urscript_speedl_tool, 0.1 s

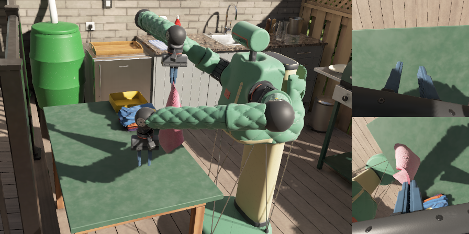R 25 578 1573, -1 100 0, -99 0 -17, 3. L -77 848 1290, 0 100 0, -99 0 -13, 30. Base. Camera 1856, 3 44 90, 100 -7 0

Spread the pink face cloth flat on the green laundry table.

speedl(in_tool([0.090, -0.097, -0.001, 0.00, -0.01, 0.07]), a=5) # right
rq_move(251) # right
speedl(in_tool([0.013, 0.125, 0.014, -0.05, 0.03, -0.24]), a=5) # left
rq_move(186) # left
set_base([0.000, 0.000, 0.00])
